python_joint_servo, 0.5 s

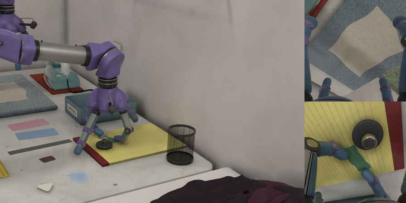R joints 53 4 27 31 -92 -91, 752 -301 8, 4 2 -100, -41 91 0, 45, tips 0 -33 162, 146 0 158, 0 32 162, -146 0 158. L joints 27 0 92 106 164 -164, 604 258 151, 0 0 -100, 0 -100 0, 195, tips 0 110 179, 110 0 179, 0 -110 179, -110 0 179. Camera 111 -1534 621, 51 79 -33, 85 -53 5
right.servo_j([0.920, 0.065, 0.471, 0.543, -1.612, -1.580])
right.gripper.move(0.045)
right.move_thumb(0.000, -0.033, 0.162)
right.move_index(0.146, 0.000, 0.158)
right.move_middle(0.000, 0.032, 0.162)
right.move_ring(-0.146, 0.000, 0.158)
left.servo_j([0.466, 0.000, 1.598, 1.847, 2.860, -2.866])
left.gripper.move(0.195)
left.move_thumb(0.000, 0.110, 0.179)
left.move_index(0.110, 0.000, 0.179)
left.move_middle(0.000, -0.110, 0.179)
left.move_ring(-0.110, 0.000, 0.179)

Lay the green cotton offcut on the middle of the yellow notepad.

right.servo_j([0.891, 0.067, 0.568, 0.584, -1.702, -1.537])
right.gripper.move(0.044)
right.move_thumb(0.000, -0.033, 0.163)
right.move_index(0.143, 0.000, 0.161)
right.move_middle(0.000, 0.030, 0.162)
right.move_ring(-0.140, 0.000, 0.163)
